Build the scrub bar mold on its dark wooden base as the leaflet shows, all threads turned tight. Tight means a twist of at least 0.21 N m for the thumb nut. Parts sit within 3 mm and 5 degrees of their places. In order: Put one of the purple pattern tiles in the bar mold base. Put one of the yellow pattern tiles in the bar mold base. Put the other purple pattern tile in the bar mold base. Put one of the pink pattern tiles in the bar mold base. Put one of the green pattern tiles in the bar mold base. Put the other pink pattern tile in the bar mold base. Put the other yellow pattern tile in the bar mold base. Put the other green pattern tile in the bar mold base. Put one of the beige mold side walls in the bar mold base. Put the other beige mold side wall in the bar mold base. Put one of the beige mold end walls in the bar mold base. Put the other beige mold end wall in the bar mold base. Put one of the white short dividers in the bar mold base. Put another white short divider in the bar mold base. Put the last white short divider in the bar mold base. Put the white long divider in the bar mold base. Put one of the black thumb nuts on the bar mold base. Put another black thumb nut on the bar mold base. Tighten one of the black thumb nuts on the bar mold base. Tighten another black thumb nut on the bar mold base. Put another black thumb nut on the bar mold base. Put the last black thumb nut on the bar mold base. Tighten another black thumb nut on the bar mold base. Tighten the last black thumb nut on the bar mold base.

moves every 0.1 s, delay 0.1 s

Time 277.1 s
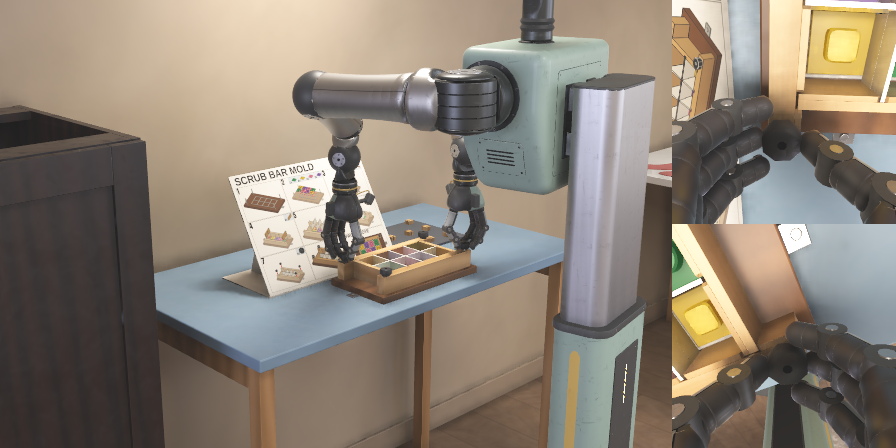C517 R577686817501600498596499528021t500482645i523511645m500521647r477511645e628578856 L501685798500600500563500422021t500518644i523485645m500479647r477485645e488581734

R501499499500557500500t500504499i500502501r500502501 L499499499500545500500t500483493i500505499m500516495r500505499
R501499499500557501500t500503499m500493498 L498499500501554500500t500486494i500501500m500515495r500501500
R501499499500556500500t500502499i500502501m500494498r500502501 L498499500501556500500t500489496i500499501m500513497r500498501e506483507
R501499499500557500500e500502499 L499499500500557500500t500491497i500497501m500511497r500497501
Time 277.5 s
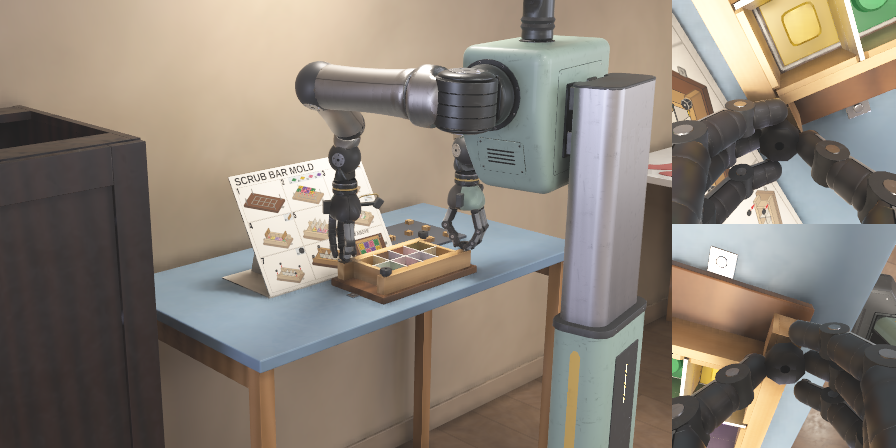C517 R578686817500600498584499446021t500480645i523513646m500520647r477513646e631580856 L501685798500600500512500401020t500517644i523493643m500479647r477493643e489576735

R501500500500557500500i500502500r500502500 L499499500500557500500t500493498i500497502r500497502
R501499500500557500500i500501500r500501500 L499499500500557499500t500494498i500497501m500510497r500497501e505492505
R501499499500557500500t500504499m500494498 L499499500500557499500t500494498i500497501r500497501e503500503
R501499499500557500500t500507498i500498500m500492498r500498500 L500500500500557500500t500495499m500508498e503502503
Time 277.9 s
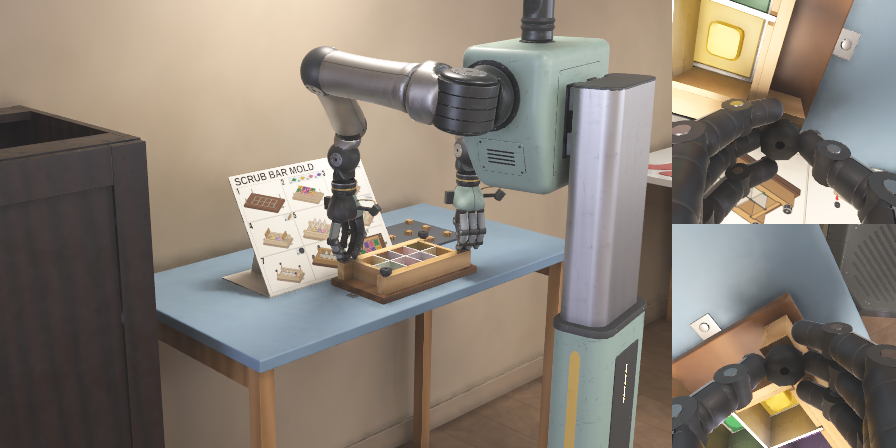C517 R578686817499600499505499400022t500479645i523514646m500520647r477515646e632582856 L501685798500600500426500432021t500518644i523489645m500479647r477489645e492569738

R501499499500557500500i500498499r500498499 L500499500501557500500t500496499i500498501m500509498r500498501e502502502
R501499498500557500500 L500499500501556500500e502502502
R501499498500557500500t500505499m500492498 L500500500500556500500e500503501
R501499498500557500500t500504499i500501501m500493498r500501501 L501500500500556500500e501502502
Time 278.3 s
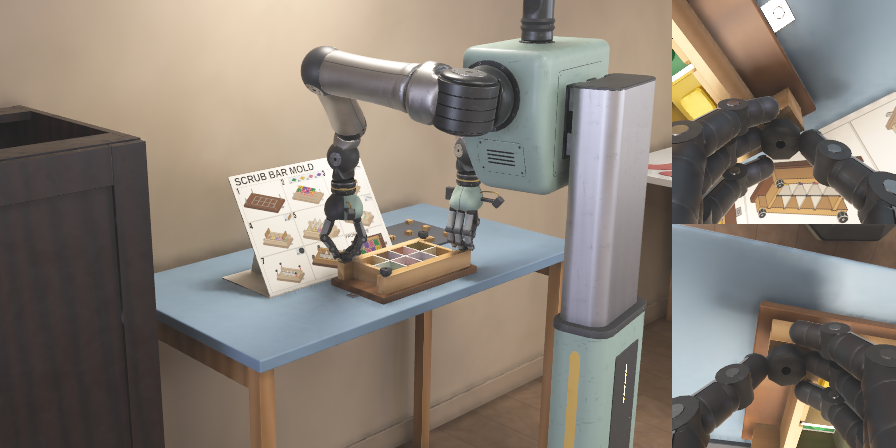C517 R578686817499600500428500431021t500481645i523512645m500520648r477513645e633583856 L500685799500600500401500511022t500518645i523487646m500479647r477487645e492569738

R501499498500557500500t500503499 L501500500500556499500t500496499m500508498e500503501
R501500498500557500500t500502499 L501500499500556499500e503501503
R501499498500557500500i500501500m500493498r500501500 L501500499501556500500t500497499i500499500e501500501
R501499498500557500500t500501499m500494498r500501500 L501500499501557500500r500499500e502502502
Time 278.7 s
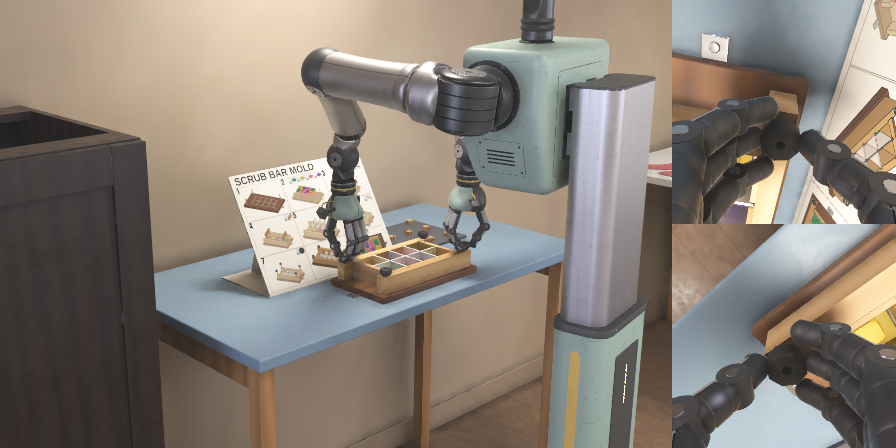C517 R578686817500600501400500497022t500481645i523514646m500521648r477514646e632584856 L501685799500600500433500574022t500518645i523487646m500479647r477487646e492569738

R501500497500553500500i500501500 L501499499500556500500t500498499m500507498e500503501
R500500498500534500500 L501500499500556500500e500503501
Rt500503500i500499500m500491498r500499500 L501500498501557500500t500497499m500509497e501500501
Rt500505498i500498499m500490497r500498499 L501499498501557500500t500495499i500501500m500510497r500501500e501499501
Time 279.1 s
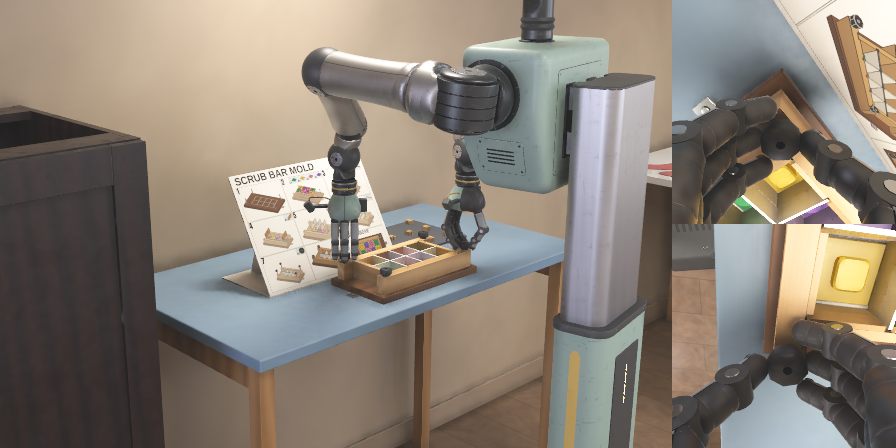C517 R578686817501600501423500564022t500480645i523514646m500521647r477515646e631585856 L501686799500600500521500598022t500519645i523486646m500479647r477486646e492569738

R501499498500500500500t500507498m500489497 L501499498500557500500t500493498m500510497e502502502
Rt500505498m500491497 L501500498500556499500i500502499r500502499e501502501
Rt500504499 L501499498500556499500r500501500e501499501
L501499497501557500500t500494498m500509498
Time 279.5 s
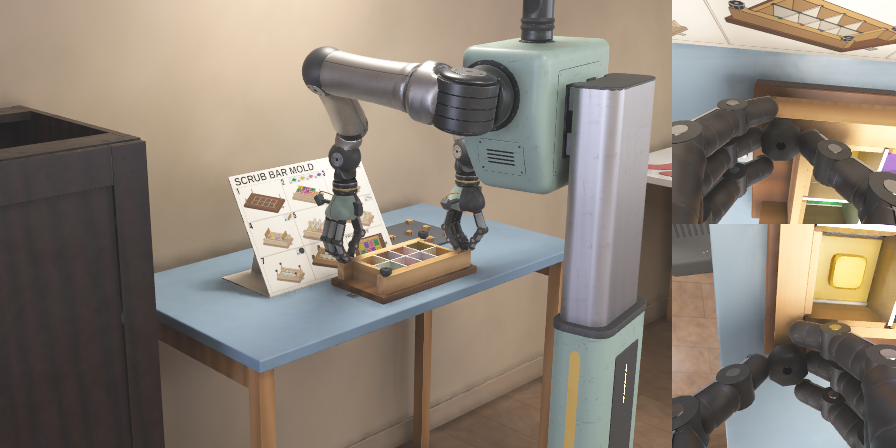C517 R578686817501600501424500564021t500481645i523513645m500521648r477513645e631585856 L501685799500600500587500550021t500518645i523488645m500479647r477487645e493569739

L501500497501552500500t500495498i500500501m500508498
L500500498500533500500i500499501
L500500498500512500500t500496499
Lr500499500
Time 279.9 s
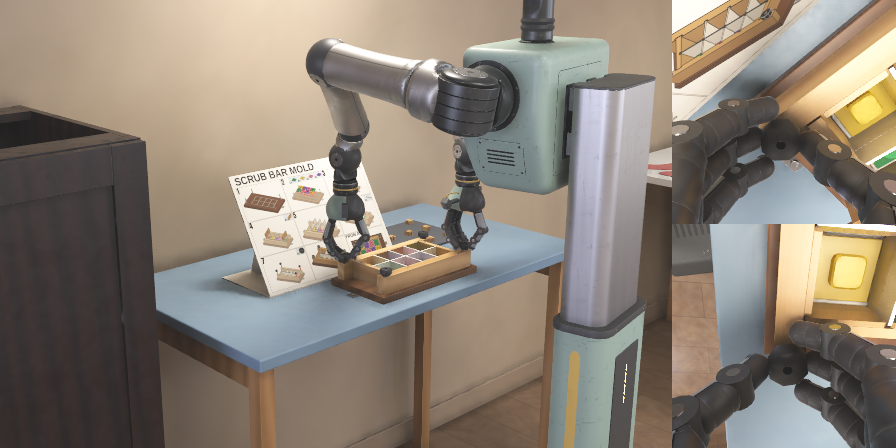C517 R578686817501600501423500564022t500481645i523513645m500521647r477513645e631585856 L502685799500600500600500492022t500518645i523487646m500479647r477487646e495565740

Rt500503499 Li500499500
Rt500502499m500493498 Lt500497499m500506499
R501499499500499500500t500501500m500498500 L500500498500498500500t500499500i500500499m500502500
R501499499500497500500t500499500m500501500 L500500498500497500500t500500499i500501500m500499500
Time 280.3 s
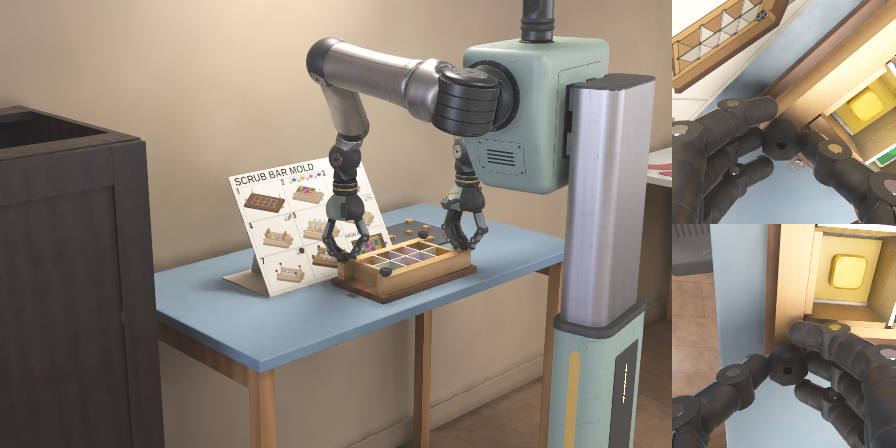C517 R578686817501600501423500564022t500481645i523513645m500521647r477513645e631585856 L501685799500600500600500490022t500519645i523487646m500479647r477487646e495565740

R501499499500496500500i500501500r500501500 L500500498500496500500t500501500i500499500
R501499499500493500500t500499500i500502500r500502500 L500499499500493500500t500501500m500499500r500499500
R500499499501475500500t500498500m500501500 L500499500500475500500t500501500i500498500m500499500r500498500
R500499499501454500500t500496500i500504500m500503500r500504500e497496500 L500499500500455500500t500503500i500496500m500497500r500497500
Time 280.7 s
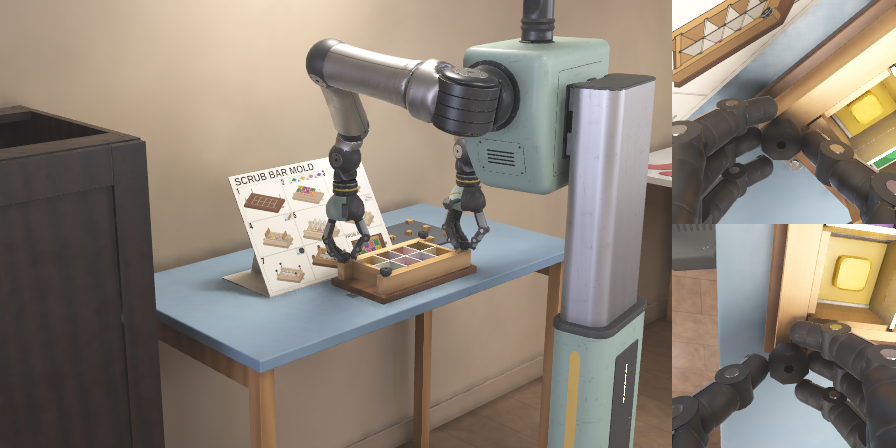C517 R578686817501600501419500559025t500480645i523513645m500523648r477514645e632585856 L501686799500600500600500497025t500520645i523486646m500478648r477486646e494566740

R500499499500444500500t500493500i500509501m500506499r500508501 L500499499500446500500t500507500i500491501m500494500r500491501
R500499499500443500500t500495500i500509501r500508501 L500499500500445501500t500507500i500491501m500496499r500491501
R501499500501442500500i500507501m500501499r500507501 L500499499500445501500t500504500i500493501m500499499
R500499500501442500500t500498500m500498499e499497500 L501499499500445500500m500501499r500496500
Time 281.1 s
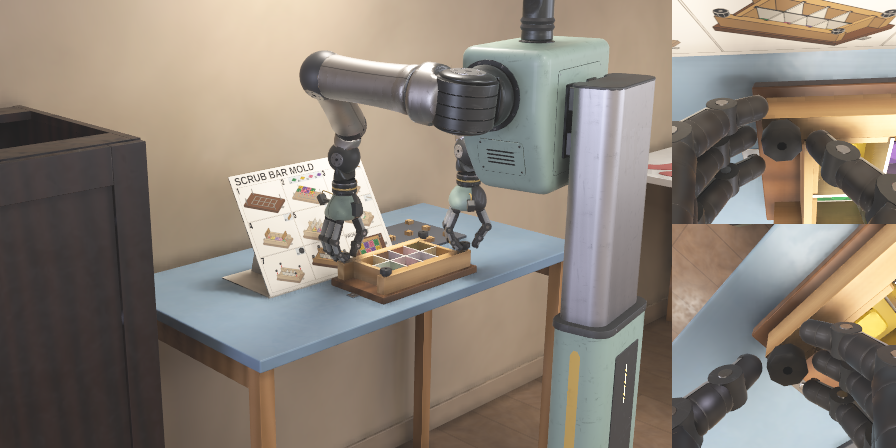C517 R578686817500600501401500487035t500475645i523521646m500528647r477521646e632584856 L501686799500600500576500566034t500525645i523479646m500473647r477479646e491572737

R500499500500442500500m500497500 L499499499500444500500i500498500m500502500
R499499499500442500500i500501500 L499499499500444500500
R499499499501442500500i500501500e497496500 L499499499500445500500m500501500
R499499499501443500500 L500499499500446500500
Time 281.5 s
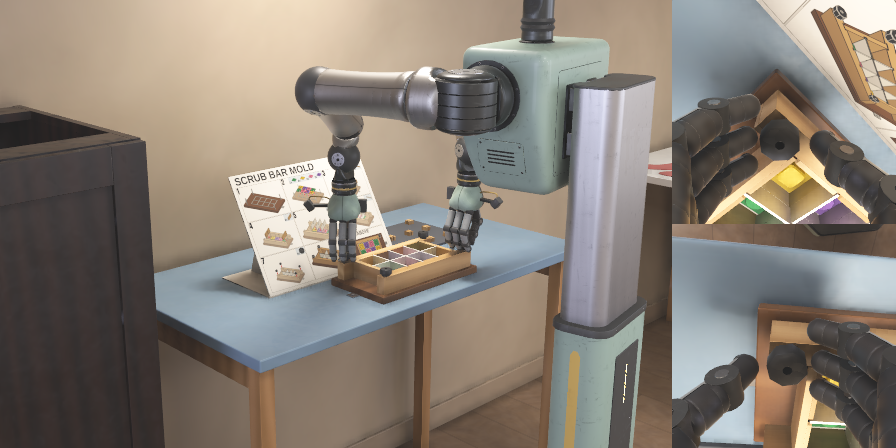C517 R578686817499600500446499416034t500473645i523524646m500526647r477524647e633583856 L501685799500600500502500600034t500527645i523476647m500475647r477475646e489580734

R499499499500443500500 L500499498499445500500e501509500
R500499499500442499500 L499499498499444500500e502504502
R500499499501441500500 L500499498500444501500e501499501
R499499498501442500500 L500500497500445501500e500502499
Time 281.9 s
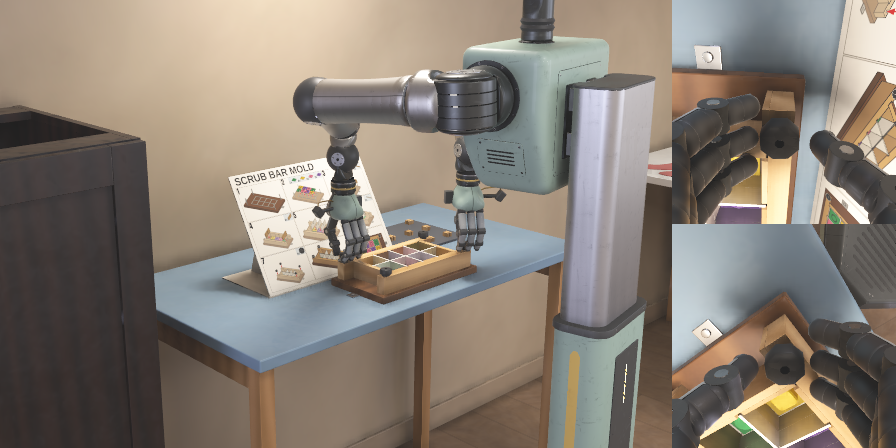C517 R578686818499600499538499408034t500473645i523525647m500525647r477525647e632581856 L501685799500600500421500562034t500527645i523475646m500475647r477475646e488584733

R499499498500442500500 L500499497500444500500e500503501
R499499498500443500500 L500499498500444500500e501501500
R500499498500443500500 L500499498500445500500e501501502
R500499497501443500500 L501499498500445500500e501500501
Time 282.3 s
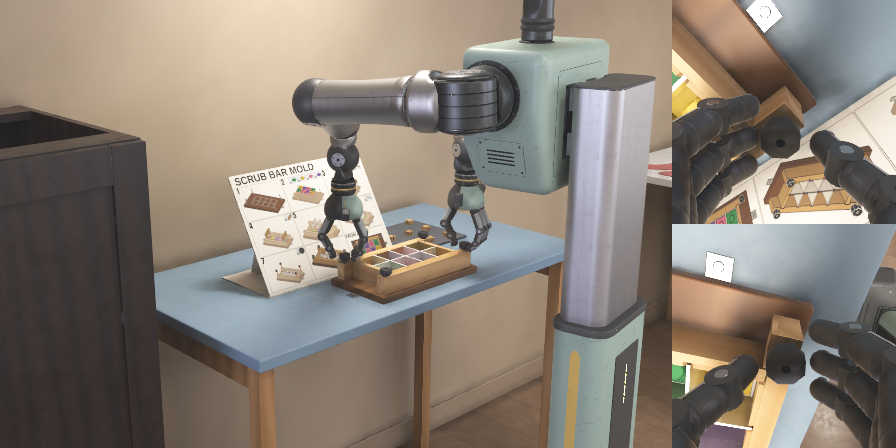C517 R578686817500600498595499470034t500473645i523525647m500525647r477525647e630579856 L500686799500600500401500483034t500527645i523475646m500475647r477475646e487584733

R500499497501443500500 L501499497500445500500e501497503
R500499497500443500500 L501499497500445500500e501499502
R500499498500442500500 L501499498500444500500e501501501
R501499498500442500500 L501500498500444500500e501504501
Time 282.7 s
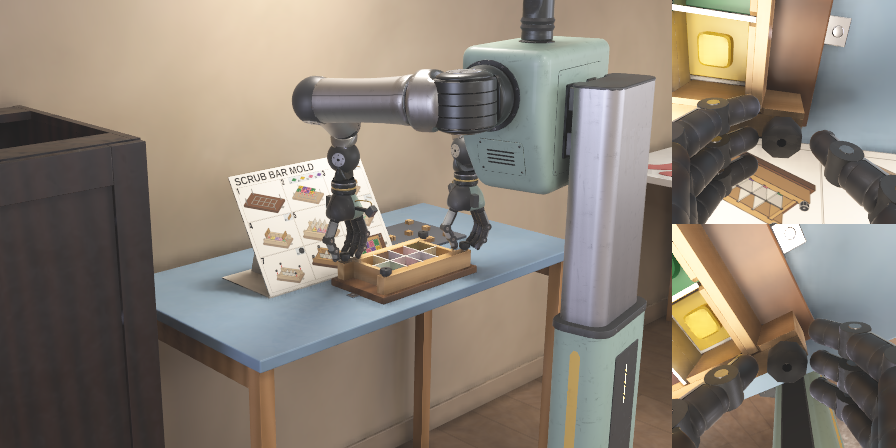C517 R577686817501600499586500552034t500473645i523525647m500525647r477525647e627578856 L501686798500600500445500416034t500527645i523475646m500475647r477475646e487584733

R501499498500442500500 L502499499500444500500e502501503
R501499498501442500500 L502499499500444500500e502501503
R502499498501442500500 L501499499500445500500e501502500
R501499498500446500500 L501499498500448500500
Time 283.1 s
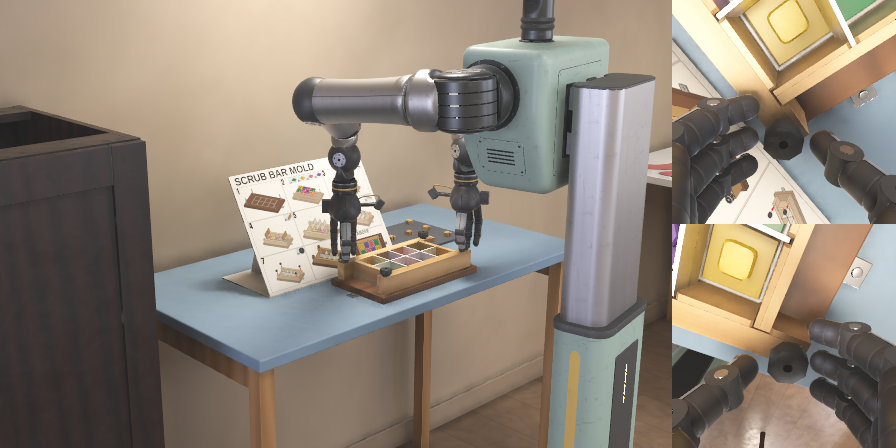C517 R578686817502600500516499599034t500473645i523525647m500525647r477525647e626576856 L501686799500600500525500403034t500527645i523475646m500475647r477475646e488584733

R501499499500466500500 L500499498500467500500
R501499499500488500500 L501499499500488500500
L501499499
hold
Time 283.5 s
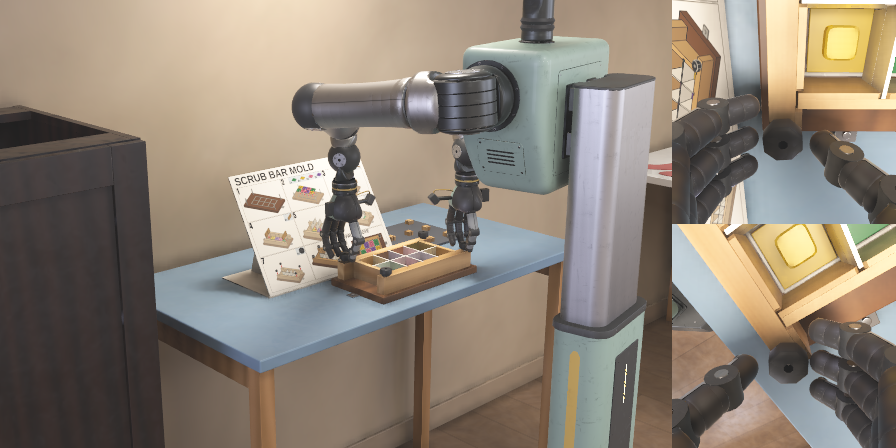C517 R578686817501600500475500597034t500473645i523525647m500525647r477525647e626576856 L501686798500600500561500421034t500527645i523475646m500475647r477475646e487586732

hold
L500499498
R500499498500501500500t500504500i500497500m500496500r500497500 L500499498500501500500t500497500i500503500m500504500r500503500
R500499498500502500500t500505500i500495500m500494500r500495500 L500499498500502500500t500495500i500505500m500505500r500504500
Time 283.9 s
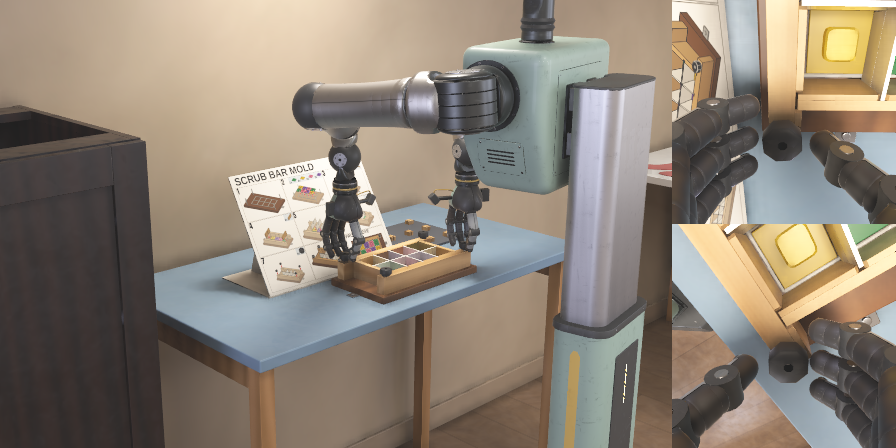C517 R578686816501600500476500597033t500474645i523524647m500525647r477524647e626576856 L501686798500600500561500421033t500526645i523476646m500476647r477476646e487586732

R500499499500503500500t500505500r500495500 L500499499500504500500m500505500r500504500
R500499499500504500500t500505500i500495500m500499500r500495500 L500499499500504500500t500495500i500505500m500505500r500504500
R500500498500504500500t500501500i500499500m500498499r500499500 L501499498500503500500t500495500i500504500m500505500r500504500
R500500498500503500500t500507497i500497499m500494498r500497499 L501499498501503500500t500499500i500499500m500501500r500499500
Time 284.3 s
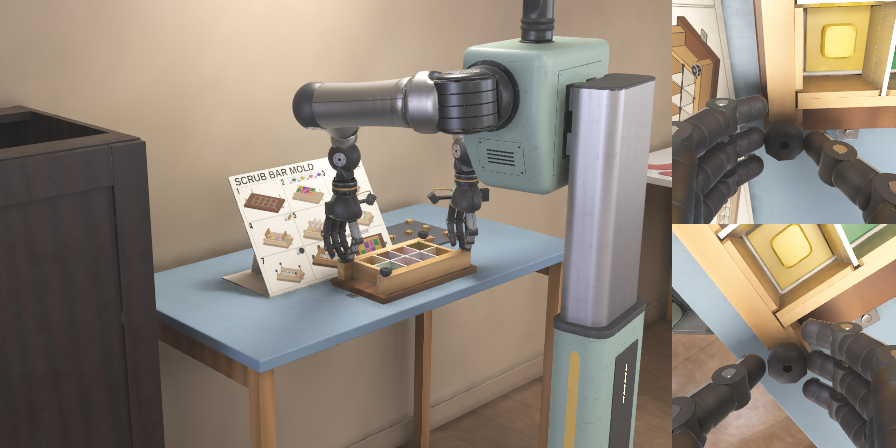C517 R578686817501600500480500598025t500479645i523519647m500522647r477519647e626576856 L501686799500600500557500418024t500522645i523481646m500480647r477480646e488586732

R500499498500503500500t500515493i500493497m500489496r500493497 L500499498501504500500t500489496i500504499m500507498r500504499
R501499498500504500500t500522490i500489496m500485496r500489496 L500500498500504500500t500479490i500510496m500513495r500509496
R500499499501516500500m500484495e496498501 L500500498500516500500t500476489i500512496m500515494r500512496
R500498499500537500500t500520491i500493498m500481494r500493498 L500499499500538500500t500480491i500507497r500507497
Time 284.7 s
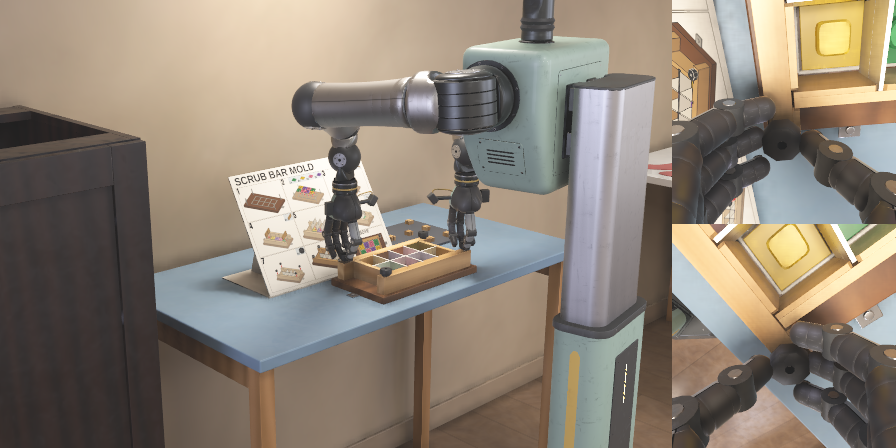C517 R578686816501600500487500599020t500484643i523511643m500522647r477511644e626576856 L501686798500600500551500414021t500518644i523488644m500479647r477486644e487586732

R499499500500552500500t500518492 L499499500500553500500t500482492i500504499m500518494r500504499e504485506
R500499501500556500500t500515494i500499500m500483495r500499500 L498499500500558500500t500485494i500501501r500501501
R501498501500557500500t500512496i500502501m500484496r500501501e503503500 L498499500501559499500t500487495i500499501m500517495r500499501e504481507
R501499501500557500500t500509497i500503502m500485496r500503502 L499499501501560499500t500488496i500498501m500514496r500498501
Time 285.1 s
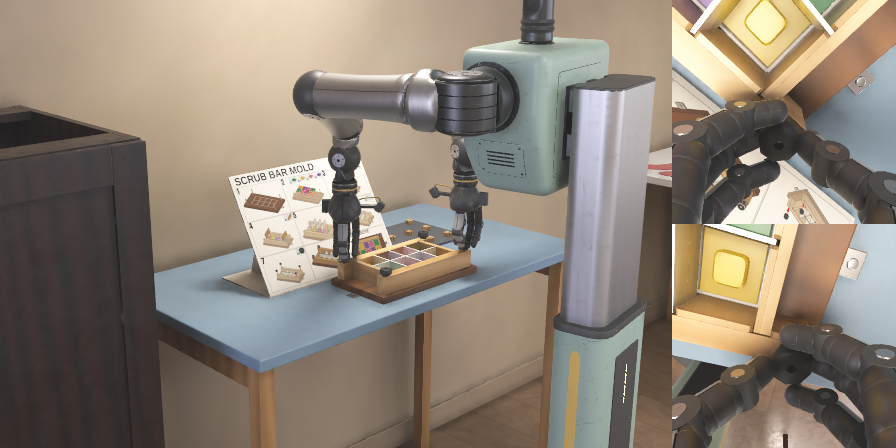C517 R577686816501600500558500581020t500485643i523507642m500523647r477507642e626578856 L501686798500600500476500403021t500517643i523493643m500478647r477491643e488580734

R501499500500557500500t500508497i500504502m500487497r500504502 L499499501500560500500t500490497i500497501m500513497r500497501
R502499500499558500500t500506498i500504502m500489497r500504502e506502500 L500499500500559500500t500491497i500497501m500512497r500497501
R502500500499558500500t500504499i500504502m500490498r500504502 L500499500501559500500t500493497i500497501r500497501
R502500499500558500500t500502499i500504501m500492498r500504501 L500500500501560500500t500494498m500510497e511483510
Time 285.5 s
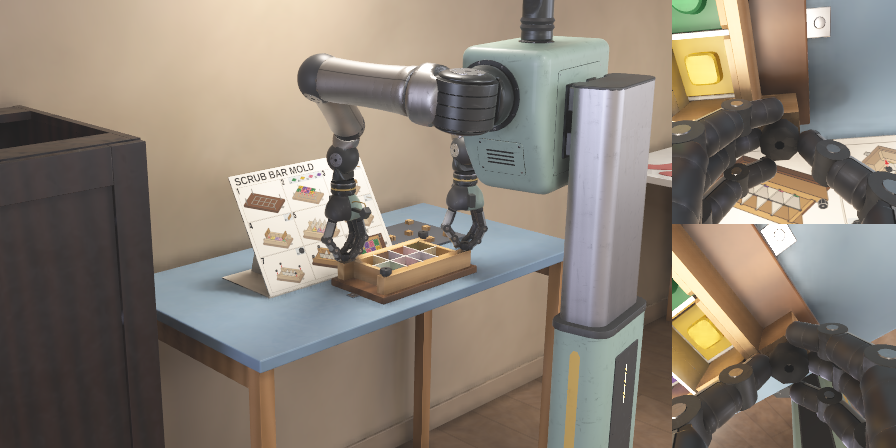C517 R577686817501600498600499498021t500483644i523512645m500522647r477511645e629579856 L500686798500600500405500467021t500518644i523489644m500478647r477488644e491571737

R502499499500556500500t500502499i500504501r500504501 L501500500500558500500i500498501m500512497r500498501
R502499499500556500500t500501499m500493498e503502500 L501500500500558500500
R501500499500555500500t500503499 L501500500500557499500t500492497m500513496r500500501e507494506
R501500498500554500500t500507498i500499500m500493498r500499500 L501500499501556499500e502500502
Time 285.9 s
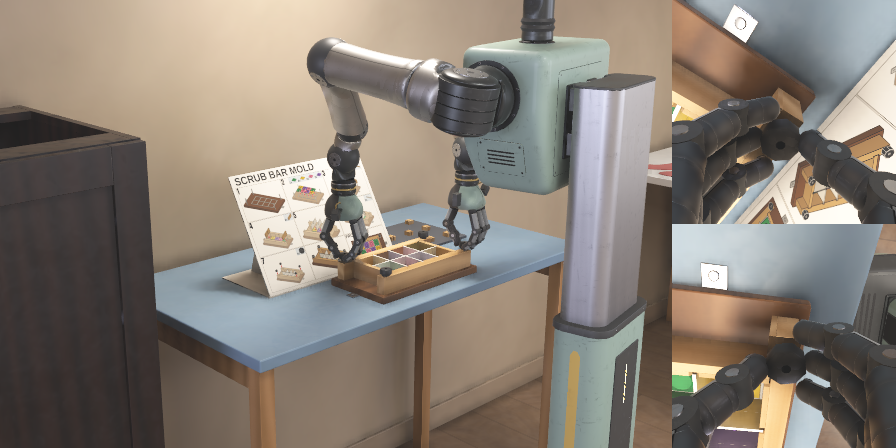C517 R578686818500600499573499432022t500481645i523515646m500521647r477514646e631580856 L500685799500600500409500541022t500518644i523488645m500479647r477487645e495565740

R501499499500555500500t500510497i500497499m500491498r500497499 L501500499501556499500t500493498m500512497e501502501
R501499499500554500500t500511496m500491497 L501500499501556500500t500494498m500510498e501504502
R501500498500554500500t500509497 L502500499500556500500r500499500e501504502
R501500498500555500500t500508498 L502500498500556500500t500495499i500499500m500509498e500505501
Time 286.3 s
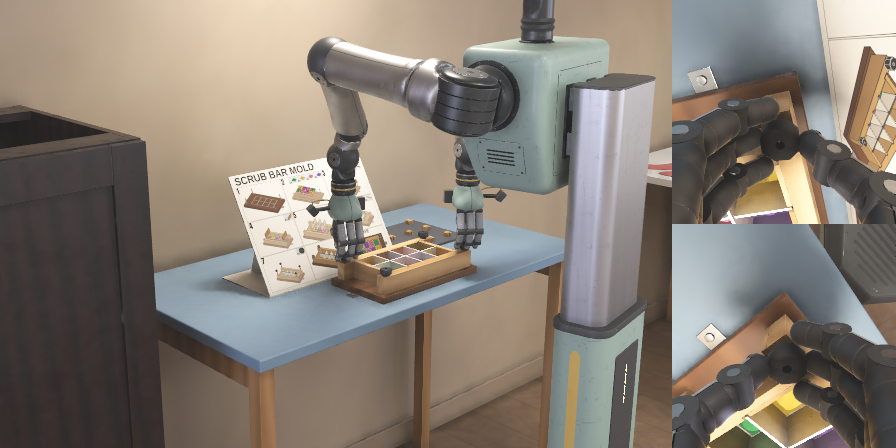C517 R578686818499600499501499400021t500482644i523513645m500521647r477512645e632581856 L501685799500600500470500595022t500518644i523488645m500479647r477487646e495565740

R501499497500555500500t500506498r500501500 L502500498501557500500t500496499e500503500
R501499497500555500500i500501500 L501500498501557500500m500510497r500499500e502501502
R501499497500555501500t500505499m500492498 L501500498500557500500i500499500e502501502
R501499497500555501500 L501500497500557499500e501500501
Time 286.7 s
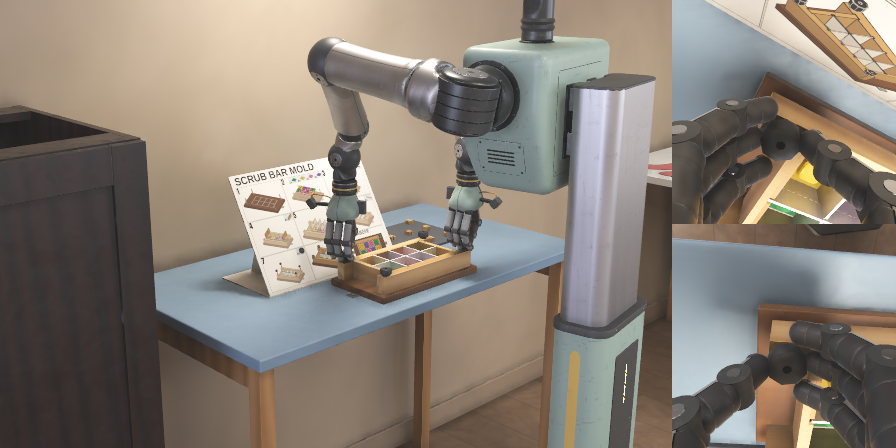C517 R578686817499600501428500431021t500482645i523513645m500521647r477513645e632583856 L501685799500600500551500586022t500519645i523487645m500479647r477486646e495565740

R501499498500554500500t500506498m500491498 L501500497500556499500m500510497e501501501
R500500497500554500500 L501500497501556500500t500494498m500511497e502500502
R500500497500555500500t500504499i500501501m500492498 L501500497501555500500i500501500
R500499498500556500500r500501501 L500500497500538500500r500501500
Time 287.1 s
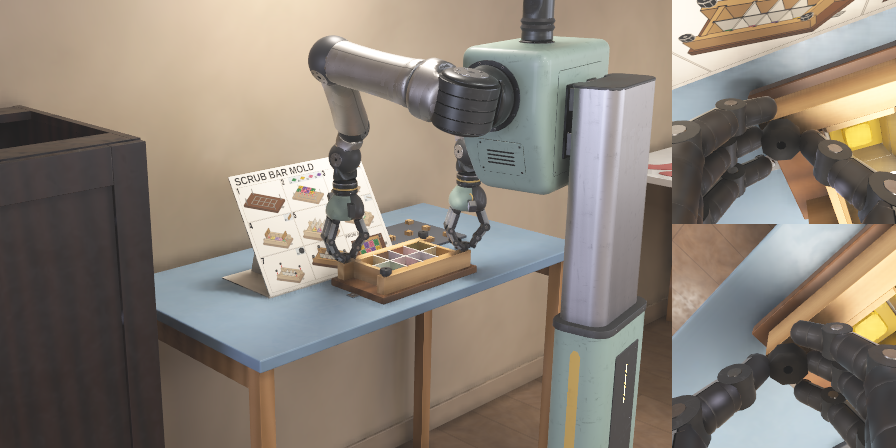C517 R578686817500600502401500515021t500482645i523514645m500521648r477513645e631584856 L501686799500600500600500510022t500519645i523486645m500479647r477485646e497563741

R500499498500555500500 L500500498500515500500
R500500498500538500500t500503499e497501500
R500500498500516500500t500502499i500501500r500501500
Rt500501500m500493498
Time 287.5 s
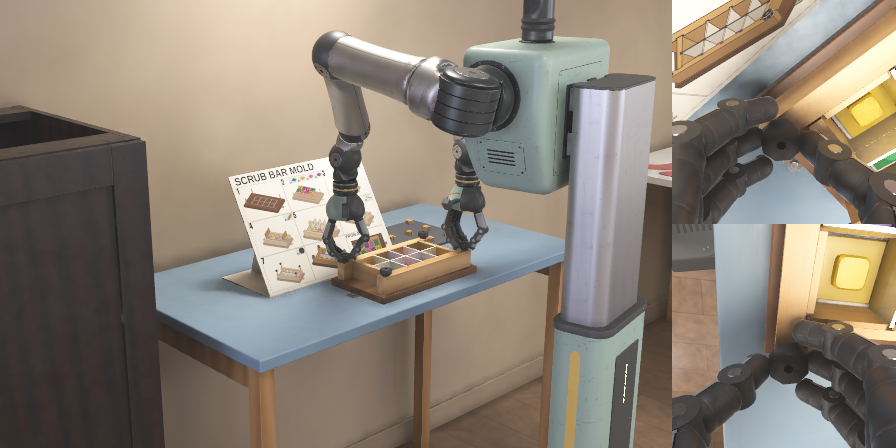C517 R578686817501600501424500565022t500482645i523515646m500522648r477514646e631585856 L501686799500600500600500496022t500519645i523487645m500479647r477486646e497562742

Rt500501500r500501500
Rm500494498 Lt500495499m500508498r500499500
R501499499500498500500t500501500m500498500 Lt500498499m500503499
R501499499500497500500t500500499m500501500 L500500498500497500500t500501500m500499500r500499500e497508499
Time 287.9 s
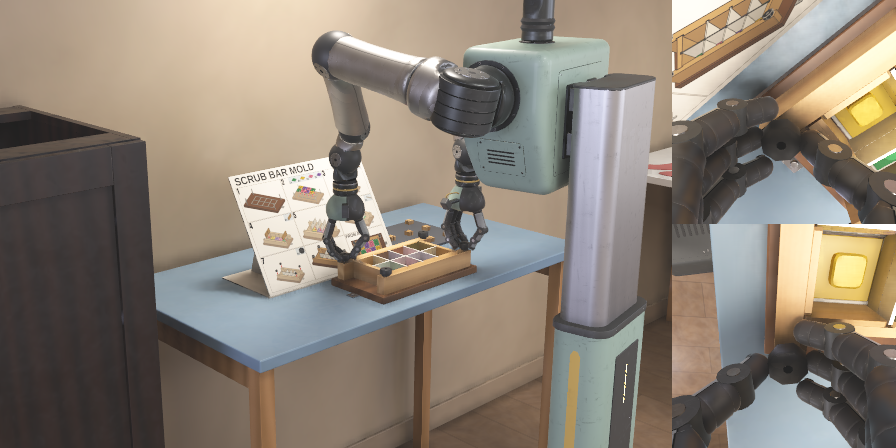C517 R578686817501600501423500564022t500481645i523516646m500522648r477515646e631585856 L501686799500600500600500496022t500519645i523487645m500479647r477486646e497562742

R500500499500497500500 L500500498500496500500i500499500e496508498
R500500499500495500500t500499500i500501500m500501500r500501500 L500500498500494500500t500501500i500498500r500499500e495509497
R500499499500478500500t500498500i500502500m500501500r500502500 L500499500500479500500t500501500m500499500e490517493
R501499499501457500500t500497500i500503500m500502500r500503500 L500499500500459500500t500503500i500497500m500498500r500497500
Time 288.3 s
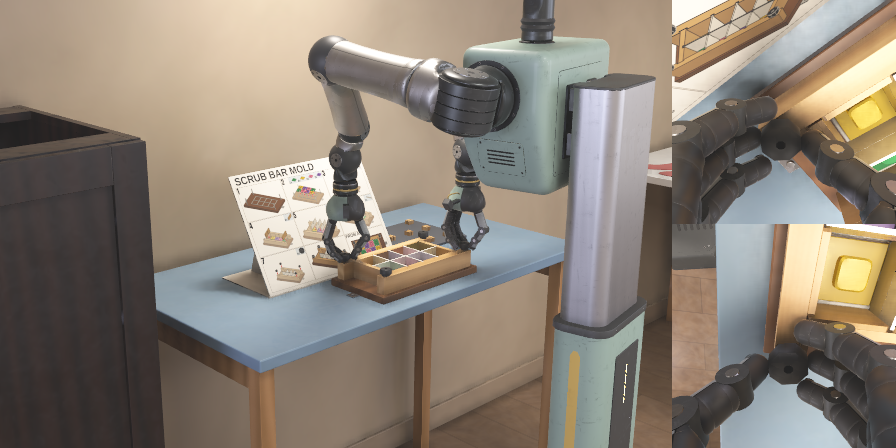C517 R578686817501600501418500557025t500481645i523516646m500523648r477515646e631585856 L501686799500600500600500505025t500520645i523486645m500478647r477485646e496564741

R500499499501446500500t500494500i500507500m500505499r500508500e500496501 L499499499500448500500t500506500i500492501m500494500r500492501
R500498499500442500500t500494500i500507500r500508500 L500498499500445500500i500491501m500496500r500492501
R500499500500442500500m500502499 L500499499500445500500m500499499r500493500
R501500500500442500500i500503500m500499499 L500500500500445501500i500496500r500496500
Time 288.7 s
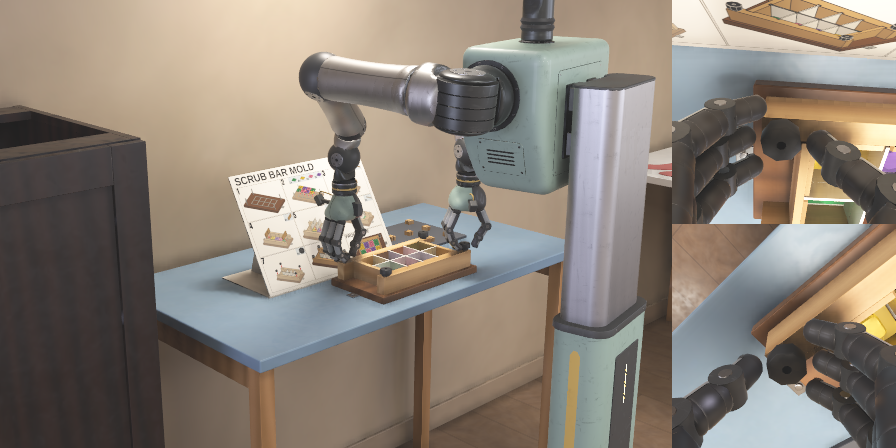C517 R578686817500600501404500471035t500475645i523523646m500528647r477523646e632584856 L501686799501600500561499579035t500526645i523478646m500473647r477477646e490574736

R500499500500442500500m500498499e499494500 L499499500499445501500i500497500
R499499500501442500500m500498500 L499499499500445500500m500501500
R499499499501442500500 L499499498500445500500
R499499498500442500500 L499499498500446500500
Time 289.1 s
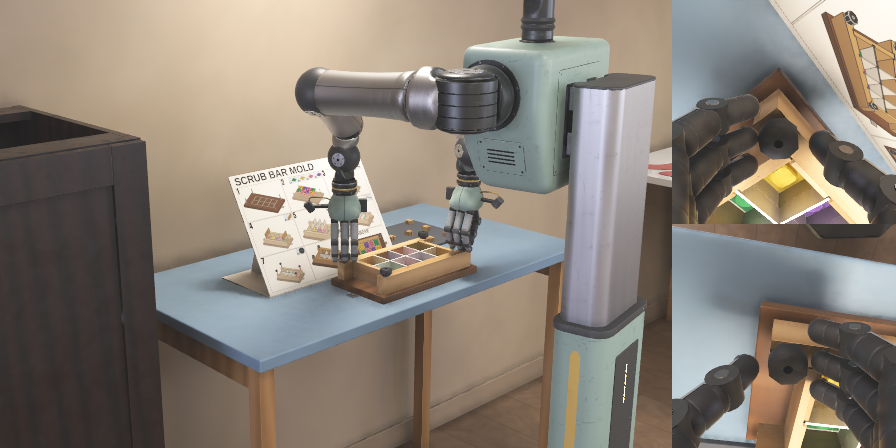C517 R578686817499600500461500408034t500474645i523524646m500526646r477524646e632582856 L501686799500600500482500598034t500526645i523475646m500475647r477475646e488581734

R499499499500442500500e498496500 L500499499500446500500
R499499499501443500500 L500499498499445500500e501506500
R500499499501443500500 L500499498499445500500e502501503
R499499498500442500500 L500499498500445501500e501499502
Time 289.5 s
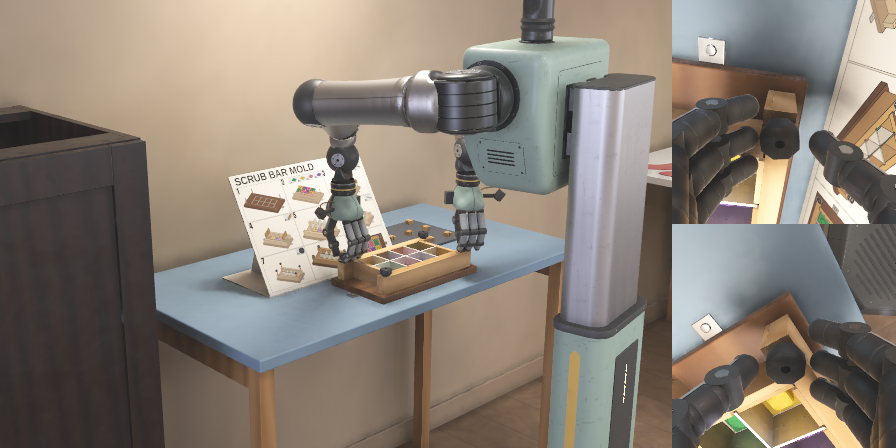C517 R578686817499600499534500406034t500474645i523524646m500525647r477524646e632581856 L500686799500600500422500563034t500526645i523475646m500475647r477475646e488585733

R499499498500441500500 L500499497500445501500e501499502
R499499498501442500500 L500499497500445500500e500499500
R500499498501442500500 L500499498500445500500e501503501
R501500497500442499500 L501500497500445500500e501501502
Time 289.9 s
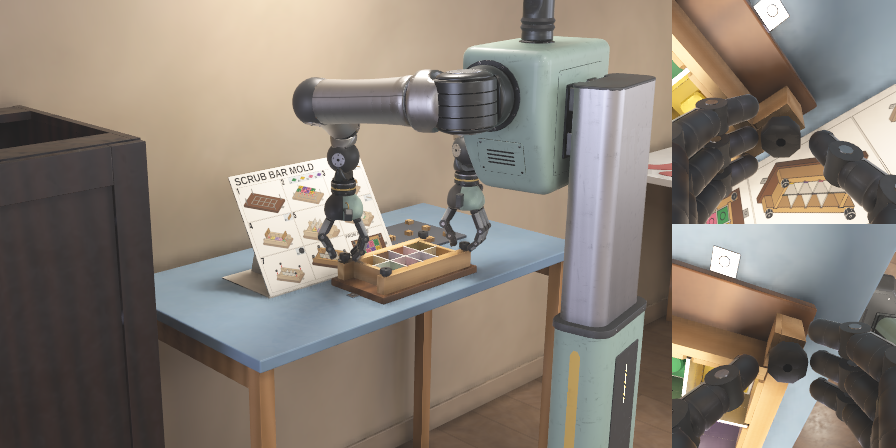C517 R578686817500600499597500476034t500474645i523524646m500525647r477524646e630579856 L500686799500600500403500476034t500526645i523475646m500475647r477475646e487585733

R500499497500442500500 L501499498500445500500e501500501
R500499498501442500500 L501499498500445500500e501501502
R501499498501442500500 L501499498500444500500e501499501
R501499498500443500500 L501499498500445500500e501501501
